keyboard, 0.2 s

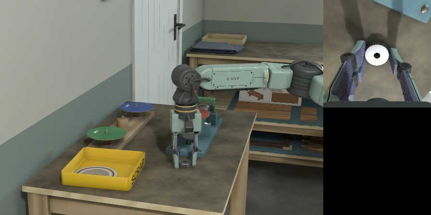R 73 585 1404, 1 100 0, 100 -1 9, 38. Base. Camera 604, 0 29 96, 100 -1 0

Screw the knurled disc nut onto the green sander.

> r25 q4 x9
